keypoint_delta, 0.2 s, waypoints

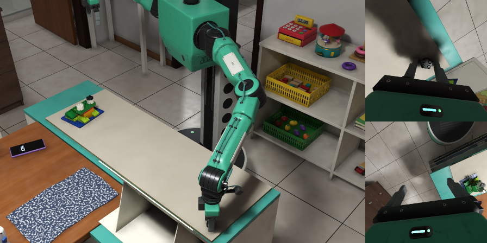R -458 899 2110, 1 100 0, 51 0 -86, 110. L 87 1200 1038, 0 100 1, -1 1 -100, 45. Base. Camera 1224, -1 59 81, 100 1 0

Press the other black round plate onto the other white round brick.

R500500500500500500500500500 L500500500500500540499501460
